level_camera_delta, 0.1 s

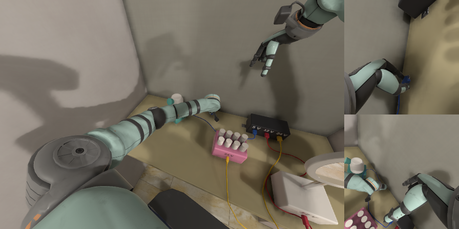R 269 191 369, -17 98 -12, 14 14 98, 58, tips 13 -9 104, 13 87 104, 6 37 62. L 222 557 519, -19 94 29, -83 0 -56, 3, tips 13 -28 104, 13 -51 104, 6 -36 54. Base. Head 35 42. Camera 1385, -5 73 68, 100 6 0

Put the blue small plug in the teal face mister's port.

R500500499500500500501t500500500i500500500m500500499 L500466488500498500497t501482493i503517493m500499498 B500500500 E500500
